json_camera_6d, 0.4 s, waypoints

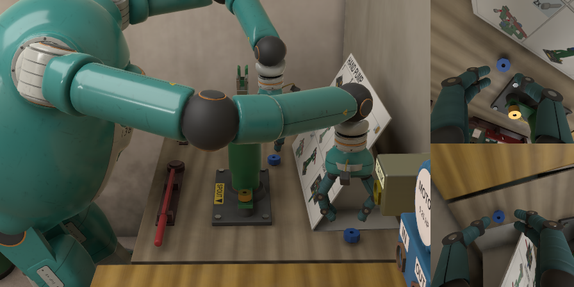R 260 136 1243, 5 90 44, -97 -6 24, 40, tips 0 -29 146, 12 28 146, -12 28 146. L 140 -6 1577, 5 89 45, 45 38 -81, 40, tips 0 29 146, 12 -28 147, -12 -28 146. Base. Camera 757, -4 -90 -44
{"right": {"position": [0.260, 0.136, 1.243], "rotation": [-0.247, 0.438, -0.864, -0.968, -0.064, 0.244], "gripper": 0.040, "thumb": [0.000, -0.029, 0.146], "index": [0.012, 0.028, 0.146], "middle": [-0.012, 0.028, 0.146]}, "left": {"position": [0.140, -0.006, 1.577], "rotation": [0.889, -0.243, 0.388, 0.455, 0.380, -0.805], "gripper": 0.040, "thumb": [0.000, 0.029, 0.146], "index": [0.012, -0.028, 0.147], "middle": [-0.012, -0.028, 0.146]}, "base": [0.000, 0.000, 0.000]}

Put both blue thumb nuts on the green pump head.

{"right": {"position": [0.273, 0.144, 1.262], "rotation": [-0.056, 0.443, -0.895, -0.997, 0.018, 0.071], "gripper": 0.041, "thumb": [0.000, -0.029, 0.146], "index": [0.012, 0.029, 0.146], "middle": [-0.012, 0.029, 0.146]}, "left": {"position": [0.141, -0.005, 1.578], "rotation": [0.889, -0.243, 0.388, 0.455, 0.380, -0.806], "gripper": 0.041, "thumb": [0.000, 0.029, 0.145], "index": [0.012, -0.028, 0.146], "middle": [-0.012, -0.028, 0.146]}, "base": [0.000, 0.000, 0.000]}
